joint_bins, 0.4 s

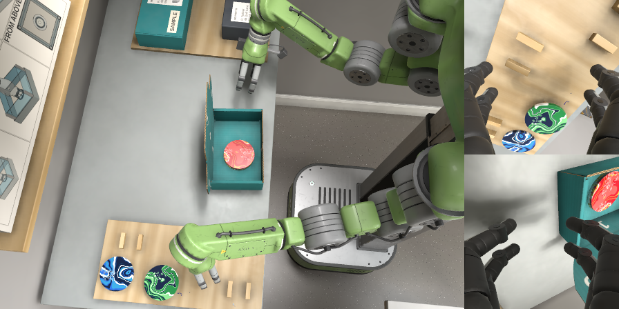R joints 18 -33 87 61 82 -142 -38, 466 -210 101, 17 39 -91, 3 92 40, 59, tips 18 -38 146, 18 37 146, -18 38 146, -18 -38 146. L joints 16 3 70 38 59 -145 -20, 541 325 84, -1 -1 -100, -46 89 -1, 118, tips 18 67 146, 18 -67 147, -18 -67 147, -18 67 147. Torso joints 737. Base. Camera 443 458 1287, 3 -34 -94, -100 -9 0

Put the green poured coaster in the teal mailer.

128 127 128 128 128 128 128 121 128 128 128 128 128 128 128 128 128 128 128 128 138 239 24 91 89 184 82 239 128 128 128 128 128 128 128 128 128 128 128 128 128 128 128 128
